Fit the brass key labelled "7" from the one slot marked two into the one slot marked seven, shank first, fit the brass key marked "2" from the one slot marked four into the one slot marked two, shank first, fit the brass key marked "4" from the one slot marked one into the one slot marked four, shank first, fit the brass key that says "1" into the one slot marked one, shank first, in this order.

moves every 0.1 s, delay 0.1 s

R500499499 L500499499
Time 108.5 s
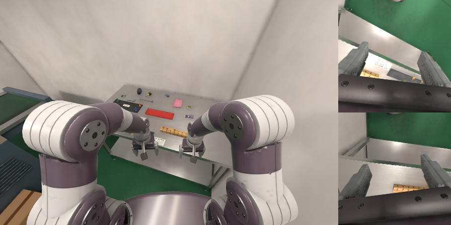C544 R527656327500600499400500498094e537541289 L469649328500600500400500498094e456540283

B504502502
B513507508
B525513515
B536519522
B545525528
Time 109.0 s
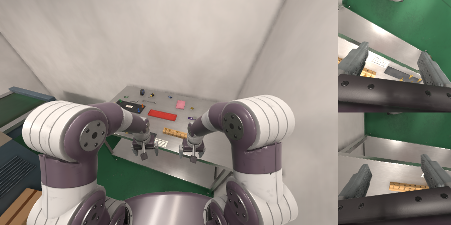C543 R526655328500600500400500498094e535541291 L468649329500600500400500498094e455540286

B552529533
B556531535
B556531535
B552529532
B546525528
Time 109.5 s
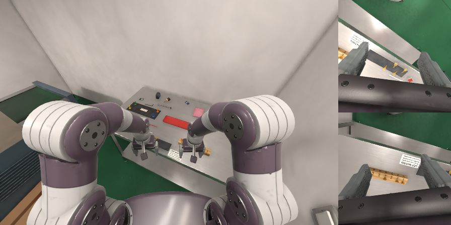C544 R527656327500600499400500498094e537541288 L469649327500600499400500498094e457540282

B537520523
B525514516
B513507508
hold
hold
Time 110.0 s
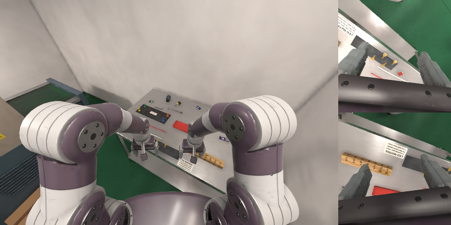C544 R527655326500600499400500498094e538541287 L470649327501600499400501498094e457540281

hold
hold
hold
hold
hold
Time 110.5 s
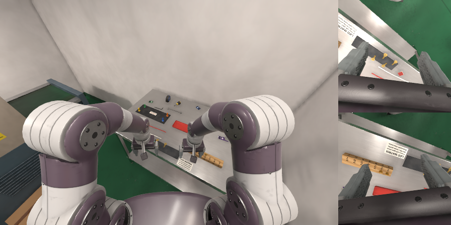C544 R527656327500600499400500498094e537541288 L469649328500600499400500498094e457540283

hold
R505507505500494500494 L492499497
R510516515500488500482 L481499496
R515526525500481500500 L469500496
R519532531501476500488 L461500496
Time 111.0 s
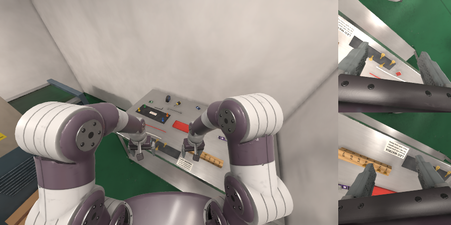C543 R530662333500600498402500483076e537546298 L462649327501600500400501498094e453540282

R521536533501474499500 L458499495
R522536534501473499488 L461499494
R522536534502473500500 L469499494
R523536534502473500488 L478499495
R523536534502472499500 L488499497
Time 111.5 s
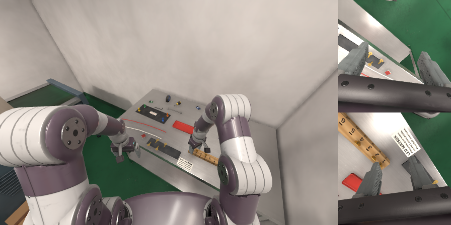C544 R541681351499600499421499439040e543562318 L445649325502600500400501498094e448539280

R522537533502473499490
R520538530502476499500
R517538525501480500500
R511533516501487500500 L500499498
R505526507502493499500
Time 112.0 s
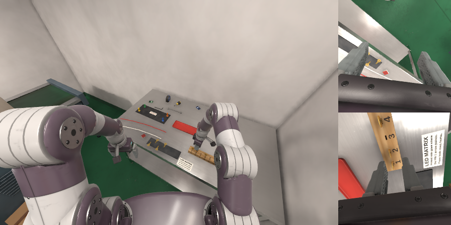C544 R550702365499600499450499413030e548582331 L443649324500600500400500498094e447539279

R501514502
hold
R500499499
hold
hold
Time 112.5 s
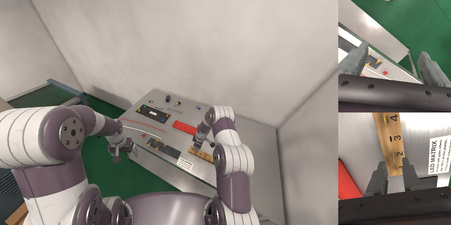C544 R550704365500600500451500413030e548585333 L443649325500600500400500498094e448539279

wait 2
L500499498
hold
R500498499
hold
R500499499
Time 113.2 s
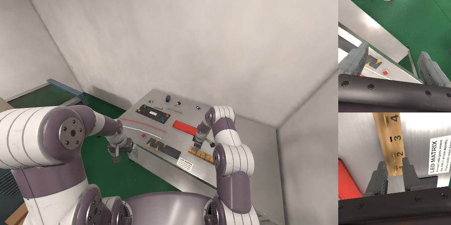C544 R550704365500600500451501413030e548585332 L443649324500600500400500498094e448539279

R499504499500500500494
R499512500
R499518500
R499519500
R499514500500501501500
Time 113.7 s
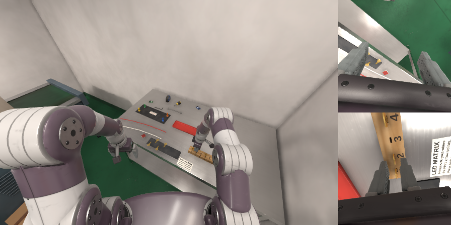C544 R550711366500600500451500413024e548591334 L443649324500600500400500498094e448539279

R500506499
R500501499500500500500
hold
hold
hold
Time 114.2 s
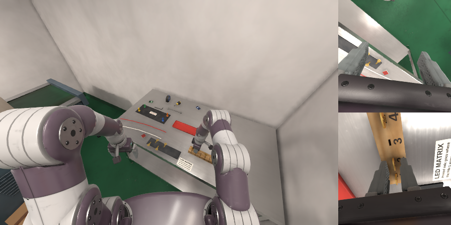C544 R550713366500600500451500413024e548592335 L443649324500600500400500498094e448539279

R500499499500500500492
R501499500 L500499499
hold
hold
hold
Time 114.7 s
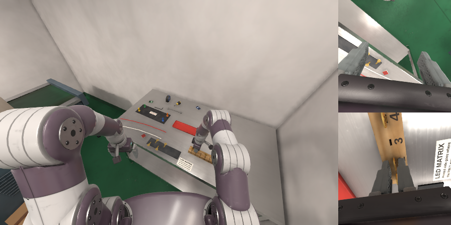C544 R550713366500600500451500413016e549593335 L443649324500600500400500498094e448539279

R500499499500500500484
hold
R500499499
hold
R500497499
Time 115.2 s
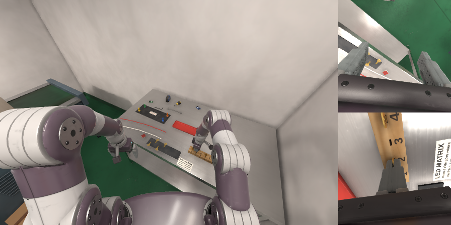C544 R550713366500600500451499413001e549592335 L443649324500600500400500498094e448539279

R500493499
R500487499
R500482499
R502475497
R506469495
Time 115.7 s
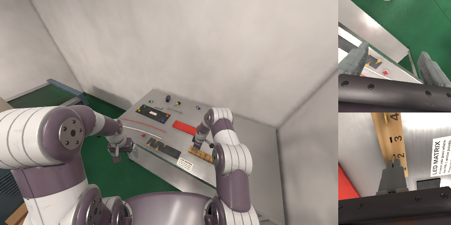C544 R550705366500600500451500413001e549586333 L443649324500600500400500498094e448539279

R517473489
R532485481
R543495476
R547499474
R547500473
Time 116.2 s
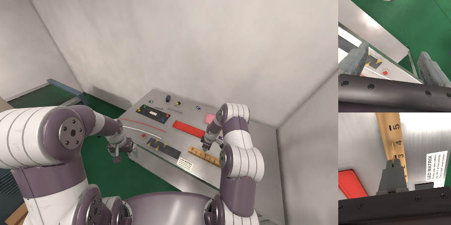C544 R569698355499600500451500413001e560578327 L443649324501600500400501498094e447539279

R546500473500500499500
R544503474
R539509477
R529516483
R515520491
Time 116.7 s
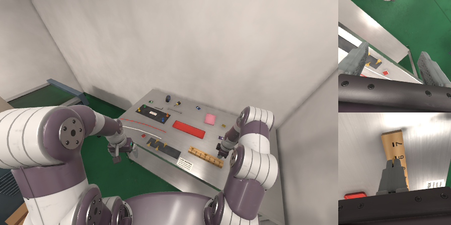C544 R587702345499600500451500413001e575580322 L443649325501600500400501498094e447539280

R504517497
R499508499
hold
R499499498
hold
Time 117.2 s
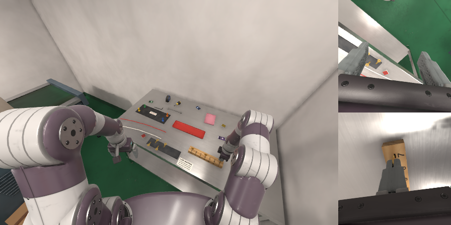C544 R588706345500600500451500413001e577583323 L443649324500600500400500498094e448539279

hold
hold
hold
hold
R499500499
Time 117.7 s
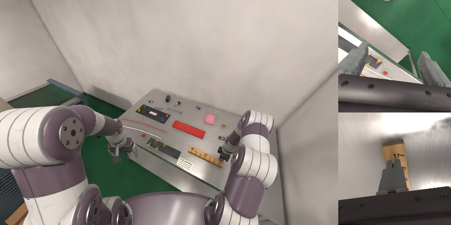C544 R588706345500600500451500413001e577583323 L443649324500600500400500498094e447539279

R498501500
R498503500
R499504500
R499505499
R499504499
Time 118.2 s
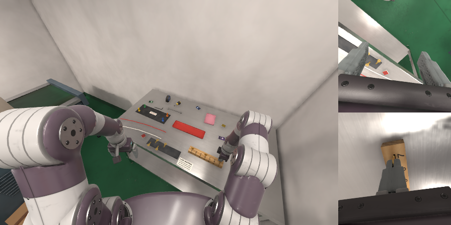C544 R588709345500600500451500413001e577585323 L443649324500600500400500498094e447539279

R499504499
R500505499
R500505499
R500505499
R499504499
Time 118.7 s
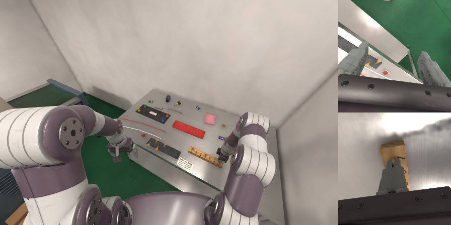C544 R588711345500600500451500413001e577588324 L443649324500600500400500498094e447539279

R499504499
R499503499
hold
hold
hold
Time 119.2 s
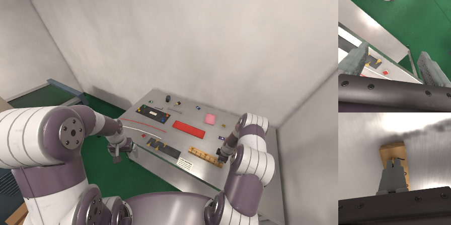C544 R588713345500600500451500413001e577589325 L443649325500600500400500498094e448539280

R500499499
hold
hold
hold
R499499499500500500523
hold
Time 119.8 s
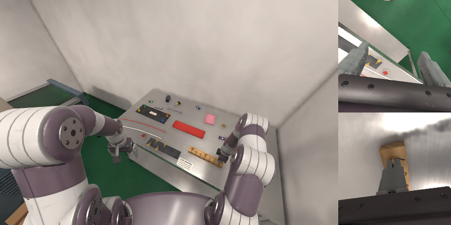C544 R588713345500600500451500413009e577589325 L443649324500600500400500498094e447539279

hold
hold
R500497500
R498490500
R494484502
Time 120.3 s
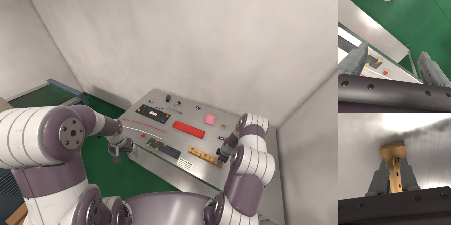C544 R587711345500600500451500413024e577588324 L443649324500600500400500498094e447539279

R482484508
R470488515
R462493520
R460498521
R463505519
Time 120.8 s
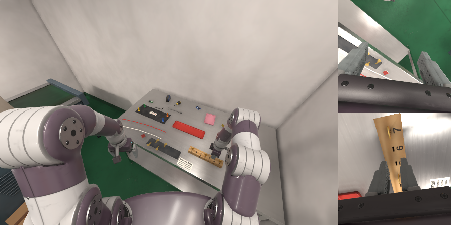C544 R573706353500600499451500413024e565584328 L443649325500600500400500498094e448539279

R470510516
R482514509
R493515503
R498510500
hold
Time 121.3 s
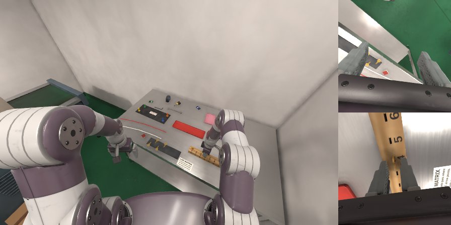C544 R565713358500600499451499413024e559591332 L443649324500600500400500498094e448539279

R500499499501501500500
hold
hold
R500499499500500500476
hold
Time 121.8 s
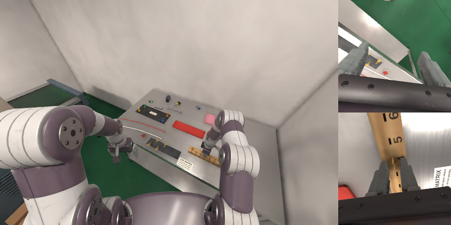C544 R565713358500600500450500413003e559590332 L443649324500600500400500498094e448539279

hold
hold
hold
R499495499
R500490499
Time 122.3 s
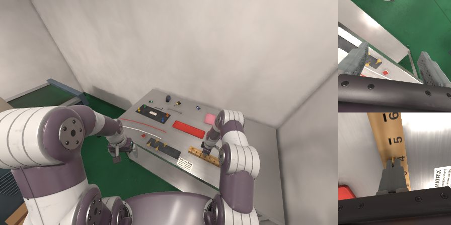C544 R565712358500600500450500413001e559590332 L443649324500600500400500498094e448539279

R500483499
R497479501
R488480506
R478484511
R469491516
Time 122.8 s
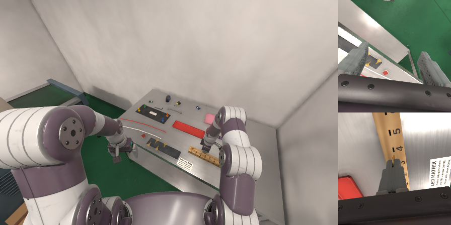C544 R560703361500600500450500413001e555583330 L443649324500600500400500498094e447539279

R466499517
R474508513
R486512507
R495508502
hold
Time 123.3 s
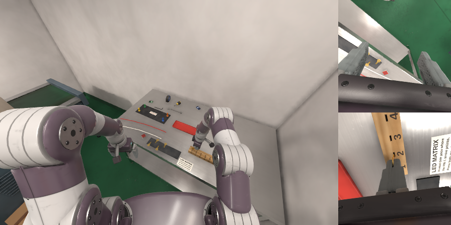C544 R550706366501600500450500413001e548587333 L443649324500600500400500498094e448539279

hold
hold
hold
hold
R500500499
R500501499
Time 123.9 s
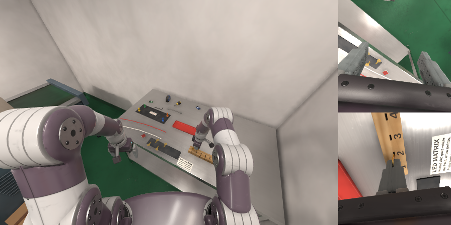C544 R550706366500600500450500413001e548588333 L443649324500600500400500498094e448539279

R500503499
R500504499
R500505499
R500505499
R500505499
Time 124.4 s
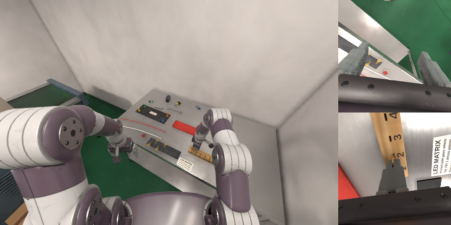C544 R550709366500600500450500413001e548590334 L443649324500600500400500498094e448539279

R500504499
R500504499
R500505499
R500505499
R500505499
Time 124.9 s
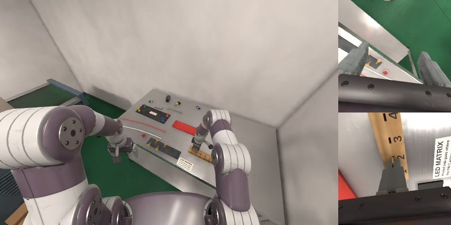C544 R550712366500600500450500413001e548592335 L443649324500600500400500498094e448539279

R500503499
R500501499
hold
hold
R500501499500500500523
hold
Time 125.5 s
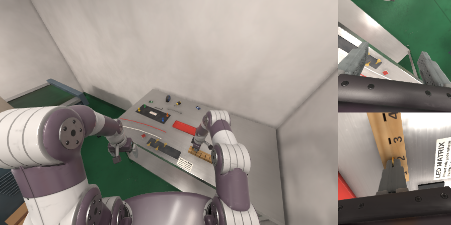C544 R550713366500600500450500413009e548593335 L443649325500600500400500498094e448539279

hold
hold
R500496499
R498488500
R495482502
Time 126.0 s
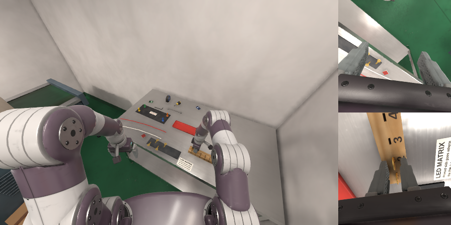C544 R549711366500600500450500413024e548592334 L443649324500600500400500498094e448539279

R485487507500499501500
R478497511
R482509508500499500500
R492514504
R498510500
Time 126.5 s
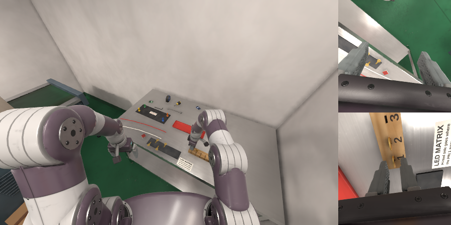C544 R542712370500600500452500413024e543594335 L443649324501600500400501498094e448539279

R500503499
hold
hold
R500499499500500500476
hold
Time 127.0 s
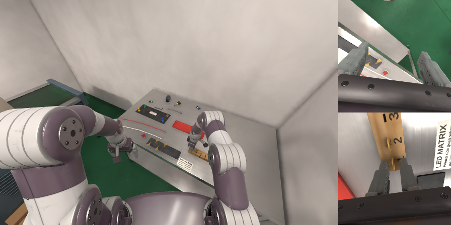C544 R542713370500600500452500413016e543595336 L443649324500600500400500498094e448539279

hold
hold
R501498499
R500495499
R500490499
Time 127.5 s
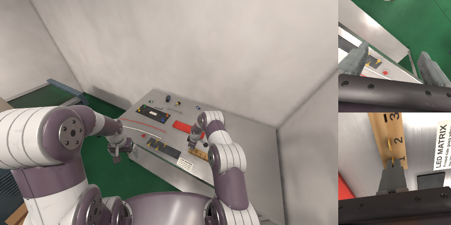C544 R542712370500600500452500413001e543594335 L443649324500600500400500498094e448539279

R500484499
R502477498
R507470495
R515469491
R531480482
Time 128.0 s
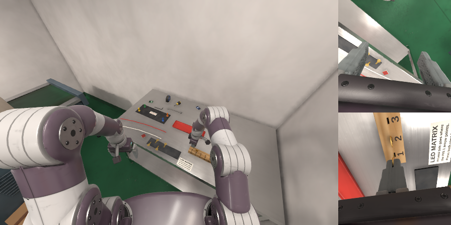C544 R547699368500600500452500413001e545583332 L443649324501600500400501498094e448539279

R544494475
R547505473
R542512477
R526519485
R510521494500501499500
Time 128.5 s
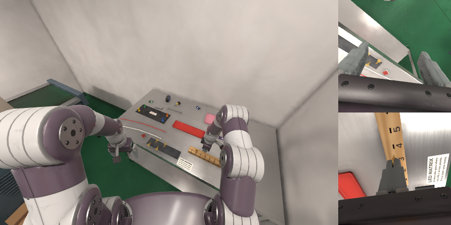C544 R565704358499600500451500413001e558582329 L443649325500600500400500498094e447539279

R501514498
hold
hold
hold
hold
